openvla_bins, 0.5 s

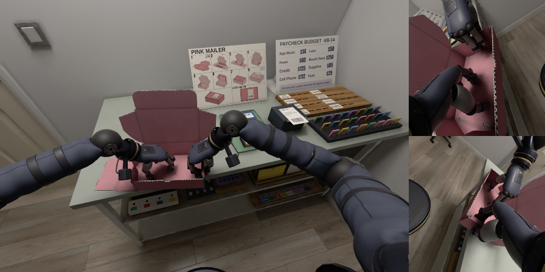R -4 125 577, 11 69 71, -99 11 4, 5, tips 15 39 124, 23 59 124, 6 59 123, -10 42 54, -22 41 52. L -159 130 603, -1 70 71, -88 34 -35, 53, tips 15 -14 124, 23 -81 125, 6 -82 125, -10 -40 66, -22 -39 59. Base. Head -12 45. Camera 1331, 0 -72 -70

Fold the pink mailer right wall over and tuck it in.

130 137 136 128 128 127 0 127 126 129 127 129 128 128 128 128 127 129 127 128 129 127 128 128 128 128 128 128 101 128 128 128 127 128 127 128 128 128 128 128 128 128 128 128 128 128 128 128 128
